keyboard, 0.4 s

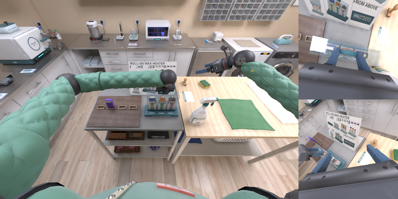R 342 409 632, -58 60 55, 72 6 69, 110. L 95 545 557, 0 90 43, 100 0 0, 50. Base. Camera 1671, 0 74 67, 100 0 0

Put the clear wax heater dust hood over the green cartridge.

L> f4 s1 x11
